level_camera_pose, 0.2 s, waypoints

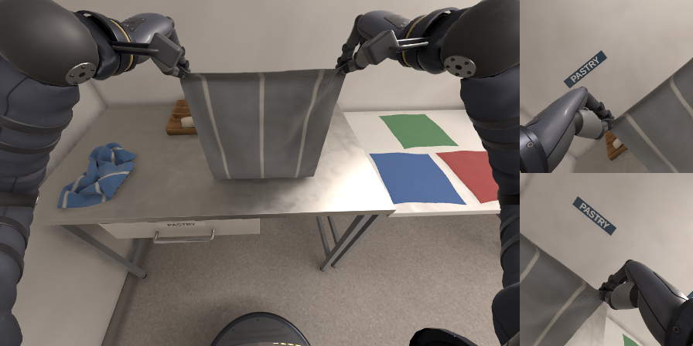R 169 162 425, -15 82 56, -20 -58 79, 0, tips 14 42 124, 21 50 126, 6 49 127, -12 47 122, -27 49 109. L -151 162 412, 10 82 57, -14 58 -80, 0, tips 13 -39 124, 21 -49 125, 5 -50 126, -12 -47 122, -28 -49 109. Base. Head -3 49. Camera 1438, 0 75 66, 100 0 0
R542540356485582556480442579000t500500500i500500500m500500500r500500500l500500500 L462541353510582557486558420000t500500500i500500500m500500500r500500500l500500500 B500500500 E500500

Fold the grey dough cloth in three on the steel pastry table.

R542543353485583554478444580000t505530486i498481491m499489494 L462544349511583555484556419000t505470486i498518492m500510495
